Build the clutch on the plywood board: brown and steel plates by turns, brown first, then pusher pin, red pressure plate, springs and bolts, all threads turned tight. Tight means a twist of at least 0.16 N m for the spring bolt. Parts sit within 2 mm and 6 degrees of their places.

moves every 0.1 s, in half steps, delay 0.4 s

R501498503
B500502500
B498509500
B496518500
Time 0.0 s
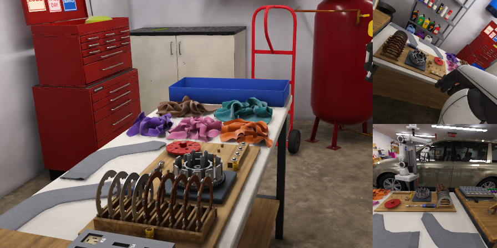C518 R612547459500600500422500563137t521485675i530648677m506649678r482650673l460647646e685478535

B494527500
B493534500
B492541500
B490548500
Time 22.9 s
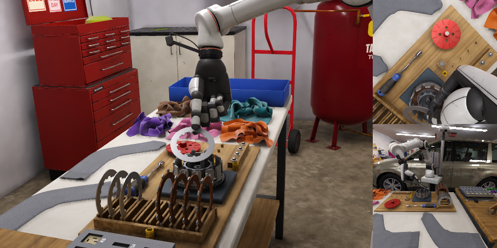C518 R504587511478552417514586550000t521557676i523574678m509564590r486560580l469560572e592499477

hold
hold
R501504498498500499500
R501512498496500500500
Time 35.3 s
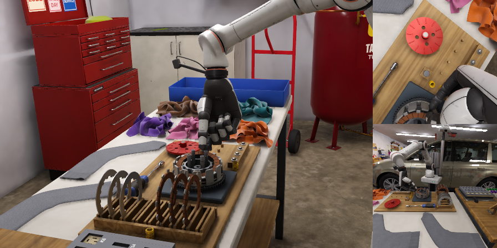C518 R508604518475565428532576557000t521551676i523582678m509562595r486559585l469557576e590501479

R501496498t500501500i500499500m500499504r500498503l501498503
R502486501t500504499i500496499m500499502l501499502
R502474501502498501500t500501500i500499500l501499502
R495454496506492501500t500503499i500497499l501500500
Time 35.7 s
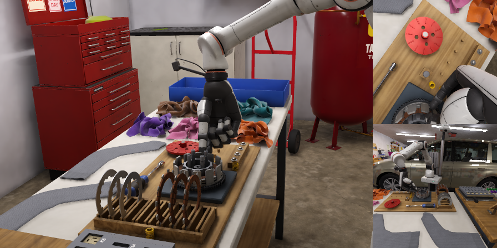C518 R508605518475565428532576557001t521551676i523583678m509563602r486559591l469557582e590501479

R486438484511484501500t501509497i502491497m500500496r500501496l500501497
R468436465520470505500t500499500i500499500m500500501r501500500l501500500
R456448445528456507500t500503499i500497499m500500499r500500499l500500499
R445466426534448508500t500503499i500497499m500500495r500500496l501501496
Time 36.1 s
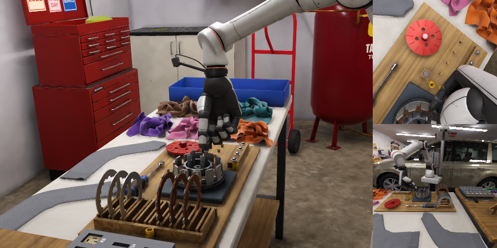C518 R508601518476566428531575559000t522553676i523581678m509562605r486557594l470555585e591500478

R440478417538444509500t501509497i502492497m500500495r500500496l501500496
R439484415539442510500t501509497i502491497m500500495r500500496l501501496
R441484416539444510500t500502500i500498500m500500496r500501496l500501497
R442484414537444511500t500496501i499504501m500500496r500501496l500501497
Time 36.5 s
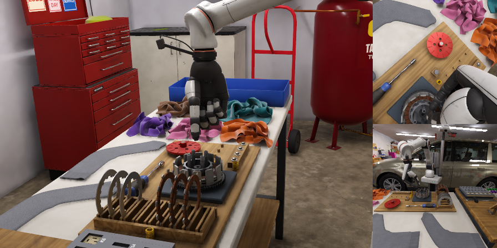C518 R499589508494579439506561579000t522557674i524576676m509562602r486557591l470556582e591495467

R444486413537442511500t499493502i498507502m500500508r499500507l500498507
R444488413539442512500m500500505r499499505l500499504
R445488411539444512500t499497501l500499503
R447488412539444512500t500500501m500500503r500500503l500500503
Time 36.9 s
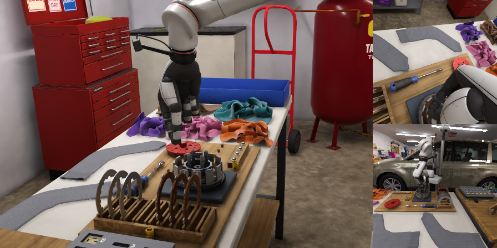C518 R486587491511593466465536587000t522557675i524576676m509562596r486558585l470557577e591491454

R452492416537444511500m500500503l500500503
R454506420534446512500m499500503l501500502
R462522428531452510500
R473538447521464508500m500500501
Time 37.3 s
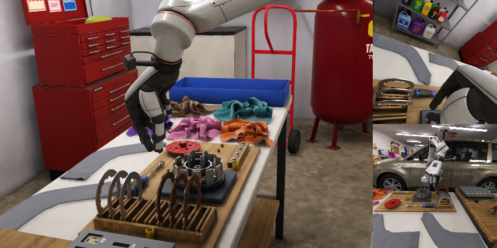C518 R473584474512599500429509570000t521551676i523582678m509562602r486557591l469556582e592489444

R484546468513478506500
R495542488505490504500
R501534498
R504520502
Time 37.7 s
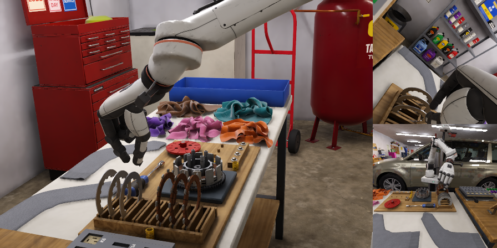C518 R463588460502597526409491540000t521552677i522582678m509562605r486557594l470556584e591490438

R504510502
R502502501500500500500
hold
hold
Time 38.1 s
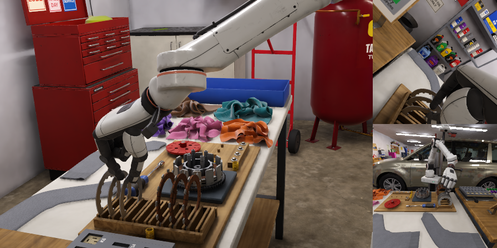C518 R462595459500596528407489536000t521552677i522582678m509562605r486557594l470556584e589491437

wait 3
R505496503
hold
hold
R502498501
hold
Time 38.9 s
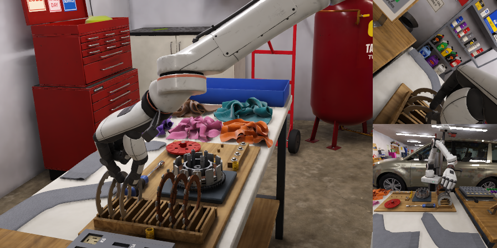C518 R462596459500596528407489536000t521552677i522582678m509562605r486557594l470556584e588491437

Rt500504500i500498500
Rt500506500i500496500
Rt500506500i500495500
Rt500505500i500495500
Rt500501500
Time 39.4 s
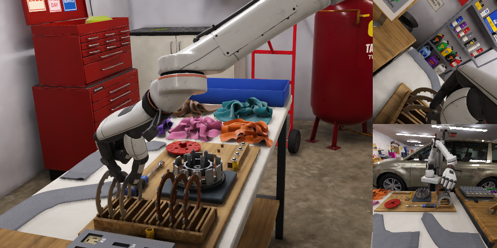C518 R462596459500596528407489536000t521553677i523581678m509562605r486557594l470556584e589491437

R502498501t501507497i502492497m500500498r500500498l500500499
Rt502515494i503486494m500499495r500500496l500500496
Rt502520492i503483492r500500496l501500496
Rm500500495r500500496l501501496
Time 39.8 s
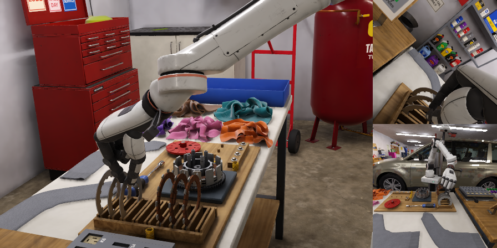C518 R462596459500596528407489536000t521557677i523578679m509562605r486557594l470556584e589491437

Rm500500495r500500496l501501496
R502496501t502517494r500501496
R502488501m500500496r500501496l500501497
R503476499m500500496r500501496l500501497
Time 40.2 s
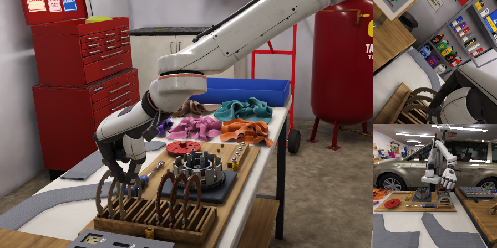C518 R462596459500596528407489536000t521559676i523577678m509561600r486557589l470556580e588491438

R504456502
R505436504m500500496r500501497l500501497
R507416517496504498500
R512404535490512497500m500501497r499502498l500501498
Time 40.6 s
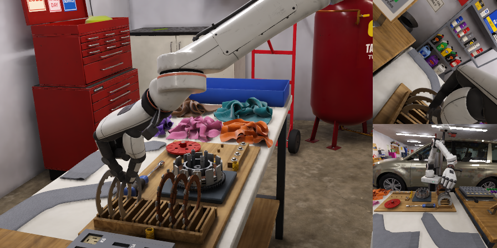C518 R462594459500596528407489536000t521559676i523577678m509562594r486558584l470558576e589491438

R524408561477526493500
R533422578465540490500m500502498r499502499
R539456585457548488500
R541490585453552486500
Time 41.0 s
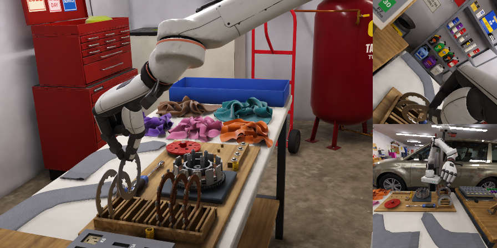C518 R463581462500596526408490538000t521559676i523577678m509562591r486558581l469559573e593489438

R546516584452554484500
R548526584452556484500
R554532582452556485500
R559536580452556485500
